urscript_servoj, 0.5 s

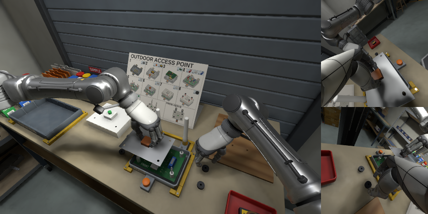R joints 47 55 -39 89 107 -93 -83, 593 -305 51, 1 0 -100, -50 87 0, 23, tips 14 24 134, 16 78 135, 7 47 80, -11 44 71. L joints 76 33 -69 101 94 -57 -21, 574 -90 126, 0 1 -100, 16 99 1, 29, tips 15 -27 134, 26 -72 135, 7 -72 135, -11 -47 60. Torso joints 744. Base. Camera 262 -271 573, 71 28 -64, 32 -95 -6
servoj([0.8166, 0.9650, -0.6867, 1.5503, 1.8670, -1.6267, -1.4478]) # right
rq_move(199) # right
set_thumb([0.014, 0.024, 0.134]) # right
set_index([0.016, 0.078, 0.135]) # right
set_middle([0.007, 0.047, 0.080]) # right
set_ring([-0.011, 0.044, 0.071]) # right
servoj([1.3261, 0.5676, -1.2095, 1.7582, 1.6445, -0.9935, -0.3737]) # left
rq_move(185) # left
set_thumb([0.015, -0.027, 0.134]) # left
set_index([0.026, -0.072, 0.135]) # left
set_middle([0.007, -0.072, 0.135]) # left
set_ring([-0.011, -0.047, 0.060]) # left
set_torso([0.744])
set_base([0.000, 0.000, 0.0000])

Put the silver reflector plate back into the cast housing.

servoj([0.8164, 0.9640, -0.6871, 1.5506, 1.8664, -1.6258, -1.4473]) # right
set_thumb([0.015, 0.024, 0.134]) # right
set_ring([-0.011, 0.043, 0.071]) # right
servoj([1.3491, 0.4682, -1.2293, 1.6881, 1.6054, -0.9730, -0.3381]) # left
rq_move(220) # left
set_thumb([0.016, -0.048, 0.128]) # left
set_index([0.024, -0.061, 0.132]) # left
set_middle([0.007, -0.061, 0.131]) # left
